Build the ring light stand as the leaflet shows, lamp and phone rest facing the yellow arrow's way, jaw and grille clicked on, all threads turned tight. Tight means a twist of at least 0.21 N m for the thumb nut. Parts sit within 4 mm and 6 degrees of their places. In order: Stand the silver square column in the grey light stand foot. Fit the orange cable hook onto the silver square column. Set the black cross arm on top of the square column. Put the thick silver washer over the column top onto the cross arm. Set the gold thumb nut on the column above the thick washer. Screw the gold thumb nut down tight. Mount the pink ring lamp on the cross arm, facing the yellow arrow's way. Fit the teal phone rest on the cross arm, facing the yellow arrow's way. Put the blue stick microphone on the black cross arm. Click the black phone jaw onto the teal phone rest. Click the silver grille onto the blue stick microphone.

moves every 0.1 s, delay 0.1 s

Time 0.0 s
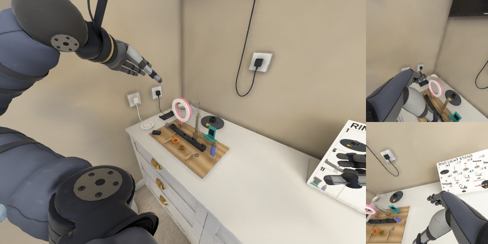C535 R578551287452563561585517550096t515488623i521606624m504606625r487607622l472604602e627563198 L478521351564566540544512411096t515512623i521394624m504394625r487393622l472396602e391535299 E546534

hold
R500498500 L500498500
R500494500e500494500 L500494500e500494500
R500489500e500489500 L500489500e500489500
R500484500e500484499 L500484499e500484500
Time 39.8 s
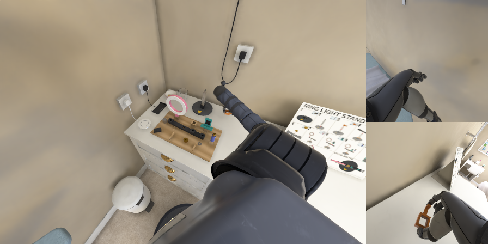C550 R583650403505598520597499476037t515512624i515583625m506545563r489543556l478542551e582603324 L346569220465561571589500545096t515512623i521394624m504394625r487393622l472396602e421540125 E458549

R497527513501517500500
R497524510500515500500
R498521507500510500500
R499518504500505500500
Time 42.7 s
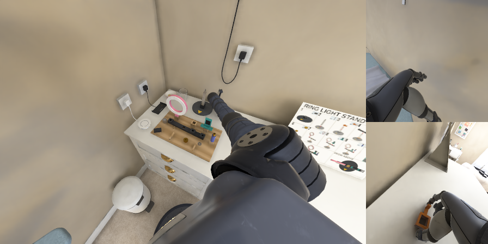C550 R581672409512598518585499447047t515505624i515590625m506544565r490542557l478541551e557602338 L346569220465561571589500545096t515512623i521394624m504394625r487393622l472396602e421540125 E458549

Rm500500506l500499503
Rm500499505r500500502l500501504
R500496500r500500502
R499489499m500500502
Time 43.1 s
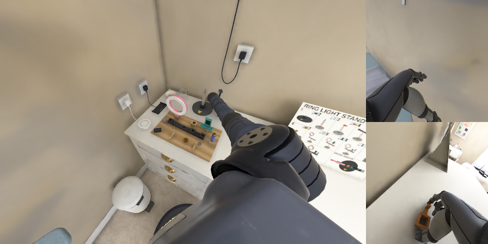C550 R581672409512598518585499447050t515503624i515591625m506543573r490541562l478540556e557602338 L346569220465561571589500545096t515512623i521394624m504394625r487393622l472396602e421540125 E458549

R500484498501498500500t500508500i500491500r500499504l501499503
R502481497502494500500t500512500i500488500m500500501
R503483496503489499500t500511500i500489500
R503490496505485498500t500504500i500496500e533506479
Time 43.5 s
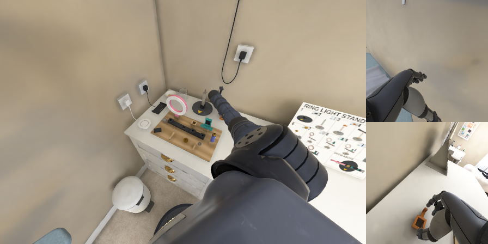C550 R581665409511597521588500453036t515511624i515582625m506543574r490540566l479539560e564604334 L346569220465561571589500545096t515512623i521394624m504394625r487393622l472396602e421540125 E458549

R504495497506483498500i500498500
R504497498505482499500t500501500i500497500
R504498498505482499500t501508499i501490499m500500498r500501498l500500498
R505498497506482499500t500501500i500498500m500501500r500501500l501500500
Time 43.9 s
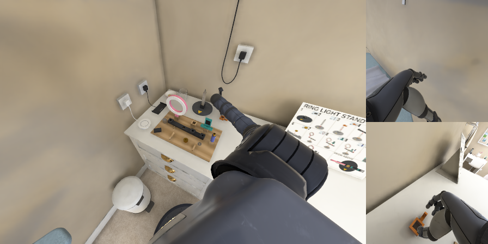C550 R583663408507595531598500478031t515514624i515577625m506543574r490540566l479539560e578606324 L346569220465561571589500545096t515512623i521394624m504394625r487393622l472396602e421540125 E458549

R505498497506482500500t500499500i499503500m500500501
R505498497506482500500t500498500m500500501r500500501l500500501
R505497498506482500500
R505497498505482501500
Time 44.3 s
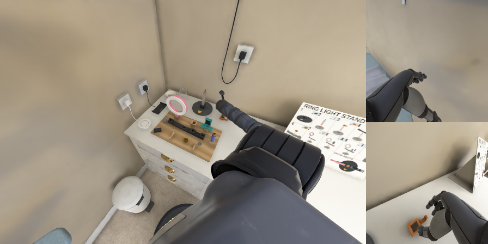C550 R584662407498591540600500506030t515516624i515578625m506544574r490541566l479539560e590604314 L346569220465561571589500545096t515512623i521394624m504394625r487393622l472396602e421540125 E458549

R505498498505482501500e525486481
R506498498506482502500e524485482
R506498498506482502500e521486481
R506497498506482502500
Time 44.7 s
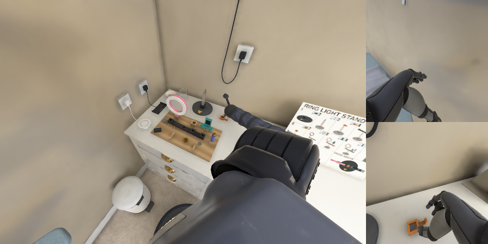C550 R586660406484588545594500533030t515516624i515578625m506544574r490541566l478539560e601598306 L346569220465561571589500545096t515512623i521394624m504394625r487393622l472396602e421540125 E458549

R505497498505482503500
R506498498505483503500
R506498499505483503500
R506498498505482504500e513480494
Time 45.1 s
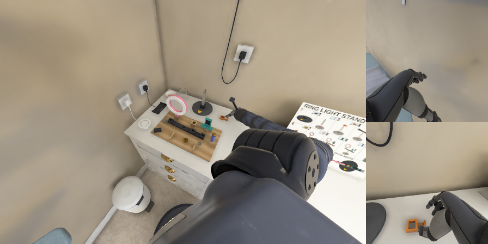C550 R588659406468583545582500558030t515516624i515578625m506544574r490540566l478539560e608593299 L346569220465561571589500545096t515512623i521394624m504394625r487393622l472396602e421540125 E458549

R506497499505482505500
R506498499504482505500
R503501501504483504500
R500504502503485503500
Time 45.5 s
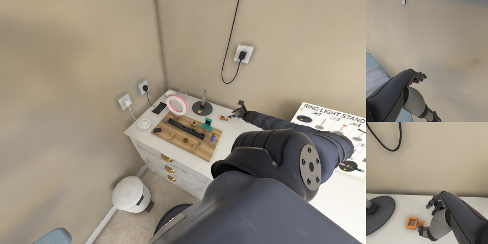C550 R590658405451578539562501578030t515516624i515578625m506544574r490540566l478539560e613583298 L346569220465561571589500545096t515512623i521394624m504394625r487393622l472396602e421540125 E458549

R497507504502489503500
R493510505
R493509504
hold
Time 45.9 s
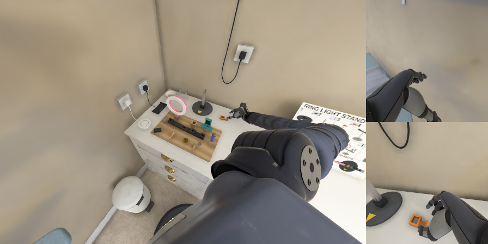C550 R587662406443575534552500586030t515516624i515578625m506544574r490540566l478539560e612581304 L346569220465561571589500545096t515512623i521394624m504394625r487393622l472396602e421540125 E458549

hold
hold
hold
hold
R497504502t500503500i501498500
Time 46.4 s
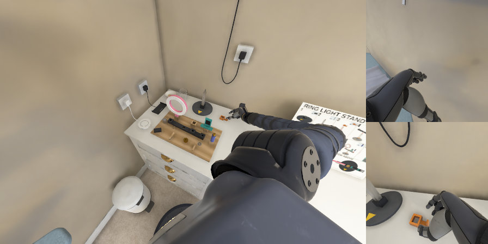C550 R587662407443575534552500585030t515516624i515578625m506544574r490540566l478539560e611582304 L346569220465561571589500545096t515512623i521394624m504394625r487393622l472396602e421540125 E458549

R493509504t500508499i501492499m500500498r500500499l501500498
R490513506t500503500i500498500m500500499r500499500l501500500
R488516507500501499500t500508499i500492499m500500499r500500499l501500499
R488515507t500497501i500502501m500500501r500500501l500500501
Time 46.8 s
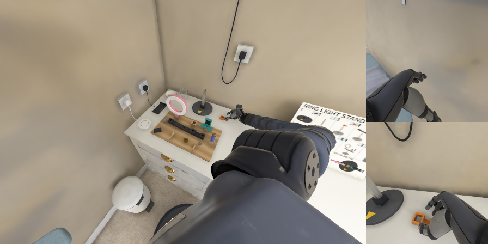C550 R584667409444575534552500585022t515521624i515574625m506544573r490540566l479539559e609585306 L346569220465561571589500545096t515512623i521394624m504394625r487393622l472396602e421540125 E458549

R490512506
R493510504
R494507503
R497504502
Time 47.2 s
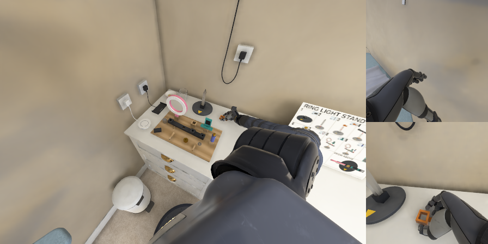C550 R580672411444575535553500585025t515519625i516575626m506544574r490540566l479539560e604592308 L346569220465561571589500545096t515512623i521394624m504394625r487393622l472396602e421540125 E458549

R499502500
Rm500500501
Rt500505500i500495500
Rt500506500i500494500
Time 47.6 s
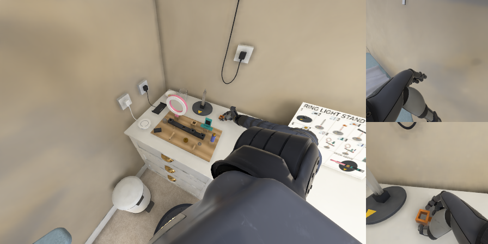C550 R579672412444576535553500585025t515519625i516575626m506543573r490540566l479539560e604592309 L346569220465561571589500545096t515512623i521394624m504394625r487393622l472396602e421540125 E458549

Rt500506500i500494500
Rt500505500i500494500
Rt500499500i500494500
Rt500505499i500494499l500500499
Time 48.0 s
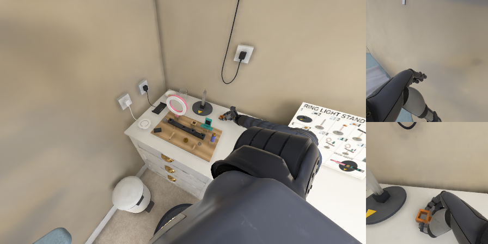C550 R579672412444576535553500585017t515524625i516569626m506543574r490540566l479539560e604592309 L346569220465561571589500545096t515512623i521394624m504394625r487393622l472396602e421540125 E458549

Rt501512497i501489497m500500498r500500497l500500498
Rt501519495i502484495m500500497l501500497
Rt501519495i502484495m500500497r500500497
R501498500t501520495i502482495m500500497r500500497l501501497
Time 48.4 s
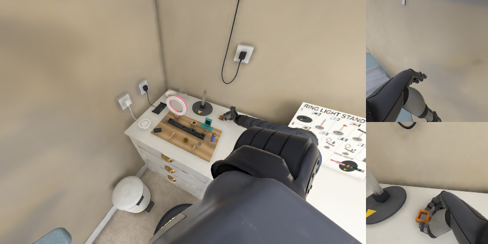C550 R579672411444576535553500585016t515524624i515567626m506544572r490540564l478539558e604593309 L346569220465561571589500545096t515512623i521394624m504394625r487393622l472396602e421540125 E458549

R501494500m500500497r500500497
R500488500t501517496i502485496m500500497r500500497l500500498
R500484500t501511498i502490497m500500497r500501497l500500498
R500485500t501509498i502491498m500500497l500501498
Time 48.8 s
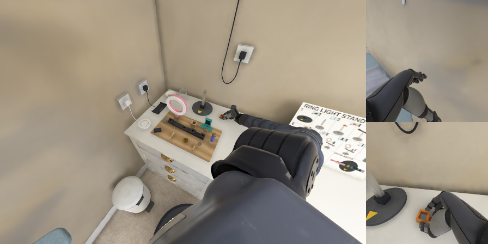C550 R579670411444576535553500585016t515525624i515567626m506544568r490540561l479540555e605591308 L346569220465561571589500545096t515512623i521394624m504394625r487393622l472396602e421540125 E458549

R500490499i501491498m500500497r500501498l500501498
Rm500501498r500501498l500501498
R499499501m500501498
hold
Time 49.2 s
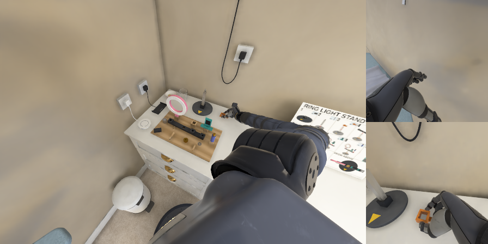C550 R579665411444576535553500585016t515525624i515568626m507544564r490541557l478541552e607587308 L346569220465561571589500545096t515512623i521394624m504394625r487393622l472396602e421540125 E458549

R500500500
R500499499
R500494500
R500487500500499500500
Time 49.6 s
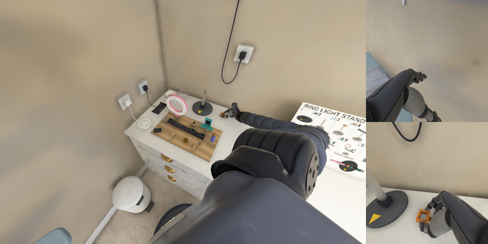C550 R579665411444575535553500585017t515525624i515568626m507545563r490542557l478541552e607587308 L346569220465561571589500545096t515512623i521394624m504394625r487393622l472396602e421540125 E458549

R500474501
R499463502
R496456504500499500500t501510498i502489497r500501499
R491455506500498500500t501512498i502488497
